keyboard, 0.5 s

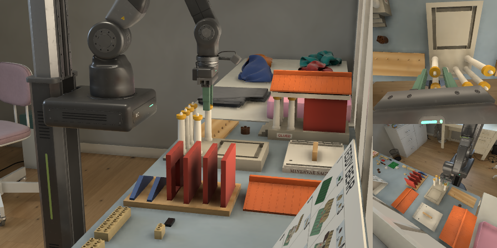R 62 374 1576, 0 100 0, -21 0 -98, 39. Base. Camera 521, 0 27 96, 100 1 0

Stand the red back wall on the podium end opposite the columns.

> r14
